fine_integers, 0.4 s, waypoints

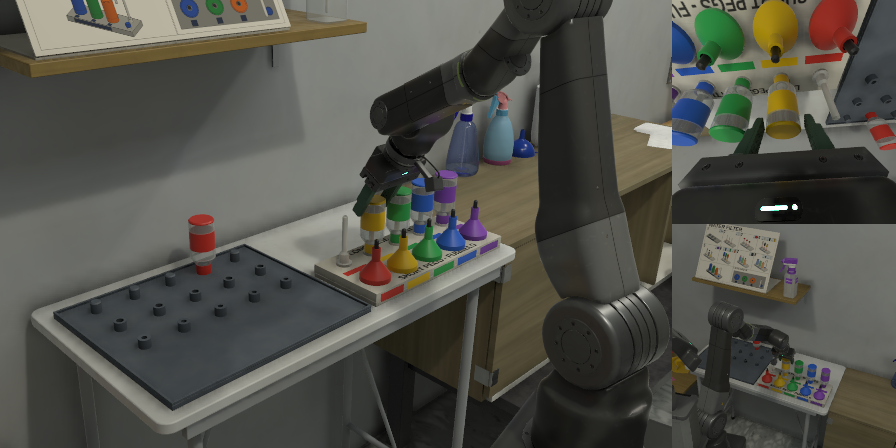R 554 -226 126, 49 -10 -87, 20 98 0, 57. Base. Camera -124 902 641, 51 -76 -39, -82 -57 2
55440,-22644,12570,2579,26062,-747,5708,0,0,0

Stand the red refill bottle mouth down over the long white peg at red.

56177,-20095,20687,2591,26047,-743,5708,16,1,-3
